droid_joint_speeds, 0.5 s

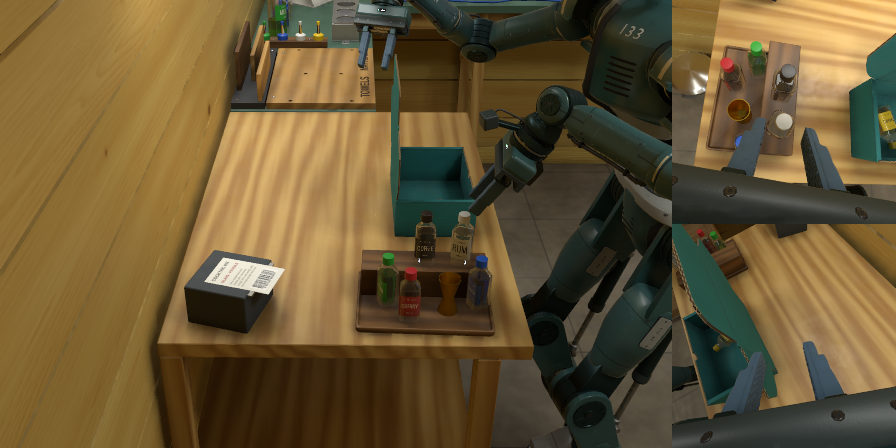R joints 51 43 -18 95 -95 96 -31, 527 -238 256, 29 60 -74, 90 -44 0, 40. L joints 67 73 -64 135 -115 74 47, 425 236 185, 53 -16 -84, -27 -96 1, 38. Torso joints 429. Base. Camera 798 1414 874, -10 -85 -52, -99 12 -1

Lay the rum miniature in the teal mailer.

[0.01, 0.00, 0.00, 0.00, 0.00, 0.01, 0.01, 0.64, 0.00, -0.07, -0.17, -0.11, -0.14, -0.11, 0.01, 0.65, -0.004, 0.000, 0.000, 0.000]
